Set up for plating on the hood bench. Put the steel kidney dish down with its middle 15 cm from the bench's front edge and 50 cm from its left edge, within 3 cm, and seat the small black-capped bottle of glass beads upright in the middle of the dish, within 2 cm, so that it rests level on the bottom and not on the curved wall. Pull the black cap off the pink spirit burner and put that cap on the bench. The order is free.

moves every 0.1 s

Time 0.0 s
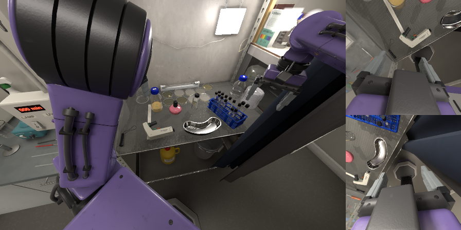C548 R582575334500600500583500444094e567526252 L456582363500600500583500444094e478510284

hold
L505503499500501500500
L514509499501503501493
L527517499502507502500e502499492
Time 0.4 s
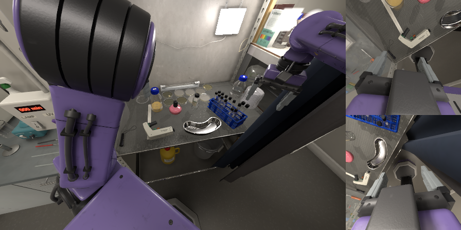C548 R583574334500600500583500444094e567526252 L459584363500600501582501442087e479511283

L540524498504510503495e496496490
L548529497505512503500e490494491
L551531496505512503495e490495495
L552532495505512502500e491496500
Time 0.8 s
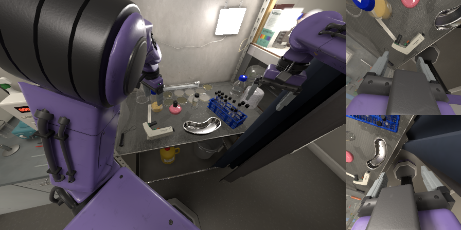C548 R582575334500600500583500444094e567526252 L475595362496600506573508432077e477509280

L552532495504513502495e492498505
L552531494504513502500e494499509
L552531493505513503495e496501513
L552531491505512502500e504504513
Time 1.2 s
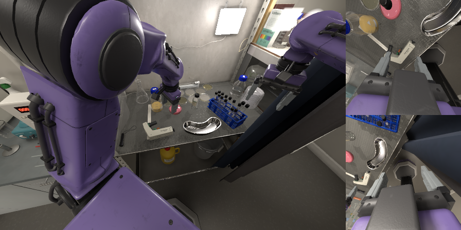C548 R582575334500600500583500444094e567526252 L494606360493599513560514421067e475509283

L552532490505512502495e508507515
L551531489504513502500e511509516
L551532488504513503496e513511519
L551532488505512503500e515514519
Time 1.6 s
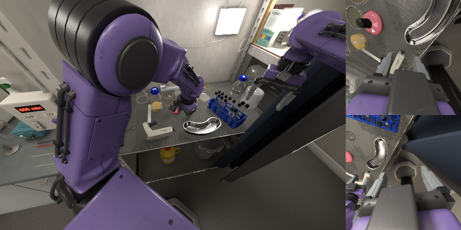C548 R582575334500600500583500444094e567526252 L512618356492598519547521414058e479512289

L551532487505512502495e518517518
L551531485505512502500e520519517
L550531484504512502495e522521516
L549531483504512503500e524524516
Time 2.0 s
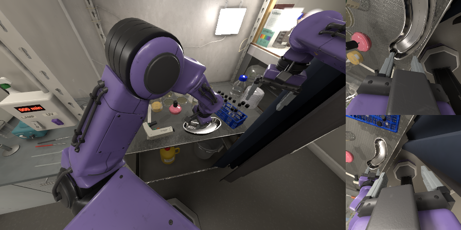C548 R582574334500600500583500444094e567526252 L531629350493596526533527409048e486519295

L548531483504512503500e524527515
L543527485504511502500e521525513
L535522487503509501500e517522510
L522513492502506501500e511514507
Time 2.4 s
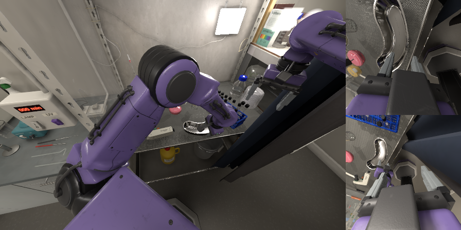C548 R582575334500600500583500444094e567526252 L546638345493595531520531407048e494528300

L510507496501503500497e505508504
L502502499501501500497e501502501
hold
hold
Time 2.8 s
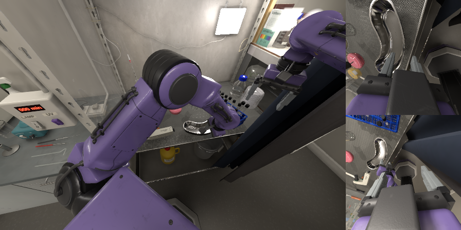C548 R582574334500600500583500444094e567526252 L547639344494595532519533407045e495530301

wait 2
L498509503e500505507
L496518506e500511514
L494525508e500515520
L495525508500501500500e500515519
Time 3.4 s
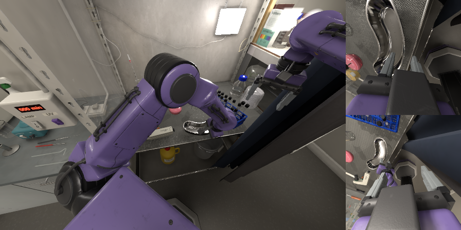C548 R582574334500600500583500444094e567526252 L546644346494595532518533407045e495533305

L496518505e500511513
hold
hold
hold
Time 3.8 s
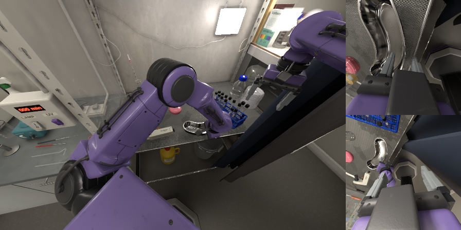C548 R582575334500600500583500444094e567526252 L545649347494595532518532407045e495536308

hold
R500500500 L500500500500500500460
L500500500500500500460
L500500500500500500460
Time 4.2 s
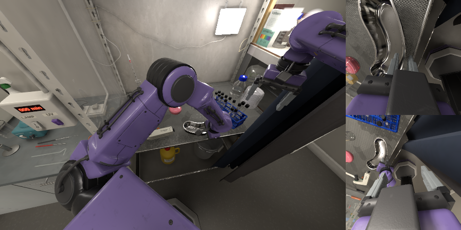C548 R582575334500600500583500444094e567526252 L545649347494595532518533407010e495536308

hold
L500498500
L498490503
L494481508
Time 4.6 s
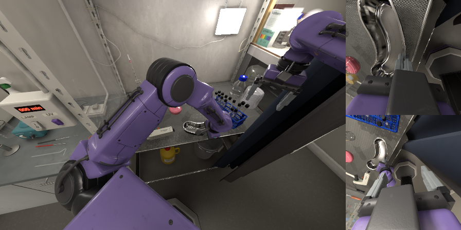C548 R582575334500600500583500444094e567526252 L545648347494595532517532407005e495535308

L483482523
L473489536
L468499544
L470506541
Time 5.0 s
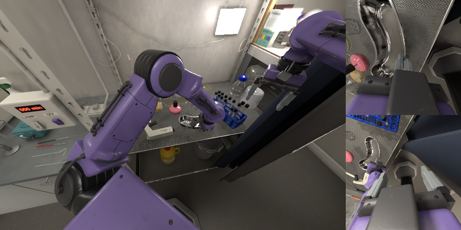C548 R582574334500600500583500444094e567526252 L537644358494595531518532407005e488533313

L481513527
L492515512
L498512502
hold
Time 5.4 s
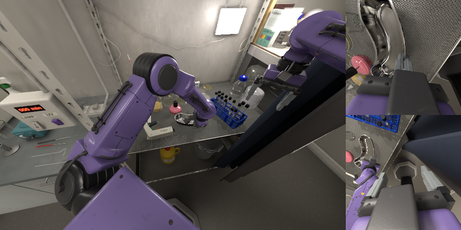C548 R582575334500600500583500444094e567526252 L532649365494595532518532407005e486536317

hold
hold
L500500500500500500535
hold
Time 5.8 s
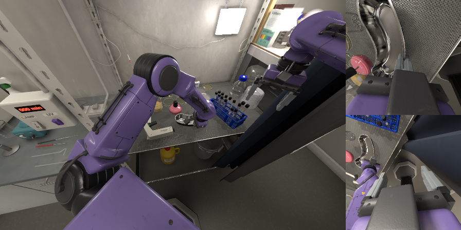C548 R583575334500600500583500444094e567526252 L532649365494595532518532407015e487536317

hold
hold
L500499499
L500490497e494494499
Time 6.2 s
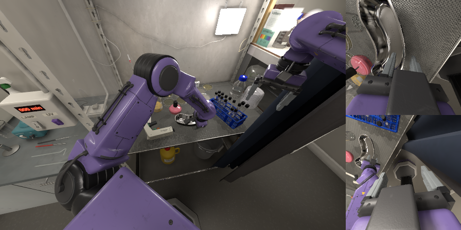C548 R582575334500600500583500444094e567526252 L532649365494595532518532407040e487536317

L501479495e490487497
L503464500499499497503e480481499
L504454510498498494507e472480502
L504451524497496491500e465487510
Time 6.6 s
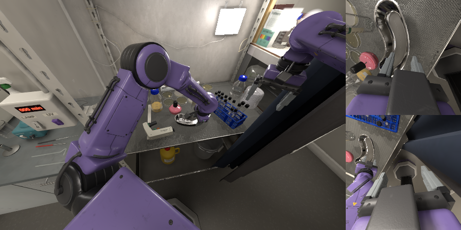C548 R582575334500600500583500444094e567526252 L533636366498595531520530407047e481530317

L505455535496496489505
L506462545495495486500
L507470551495495484506
L506477555495494483500
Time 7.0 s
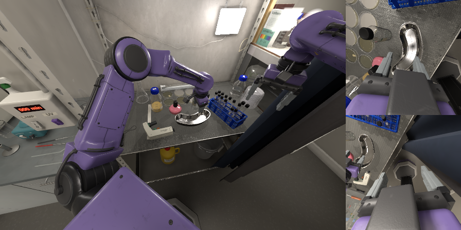C548 R582574334500600500583500444094e567526252 L536622382513596525531520407058e469531324

L506482557494494483505
L507486558494493482500
L506489557495493482503
L505492549496494485500
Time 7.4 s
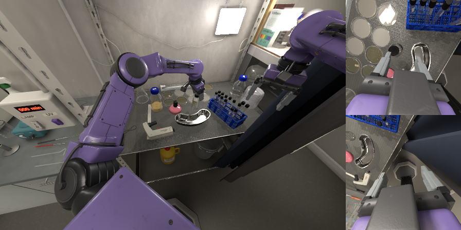C548 R582574334500600500583500444094e567526251 L538617402531593519541505409066e464543333

L504494537497496489500
L503496521498498493500
hold
hold
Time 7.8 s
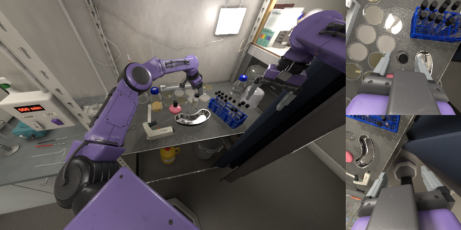C548 R582574334500600500583500444094e567526252 L539616410538591518544499410066e465552336

hold
L501500499501500500500
hold
hold
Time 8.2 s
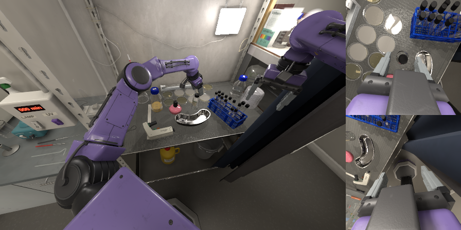C548 R582574334500600500583500444094e567526252 L539616410538591518544500410066e465551336

L500507499
L499515498
L499522497
L499522497
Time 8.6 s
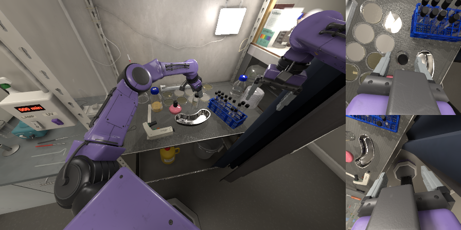C548 R582574334500600500583500444094e567526252 L539621409538591518544500410066e465552337

L499515497
L499507498
hold
hold
hold
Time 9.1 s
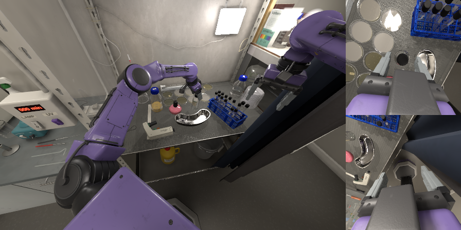C548 R582574334500600500583500444094e567526252 L539624408538591519544500410066e464553337

L500500500500500500460
L500500500500500500460
L500500500500500500460
L500500500500500500466
